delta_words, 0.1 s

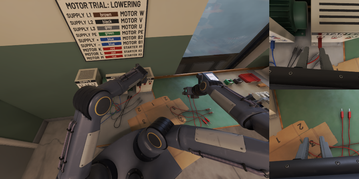R 375 533 386, 2 88 47, 100 0 -4, 24. L 27 547 501, -2 89 46, 100 0 5, 24. Base. Head -31 52. Camera 749, 0 78 62, 100 0 0

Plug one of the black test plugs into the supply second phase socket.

R left 1 L left 43 down 33 near 11 cw 8 B500500500
